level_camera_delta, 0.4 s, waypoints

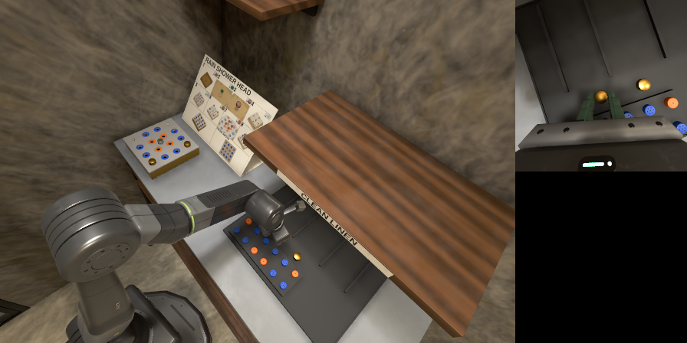R 147 761 338, 33 93 16, 44 0 -90, 24. Base. Camera 803, 8 79 60, 100 -10 0

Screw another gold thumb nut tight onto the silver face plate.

R433455534489463504476 B500500500
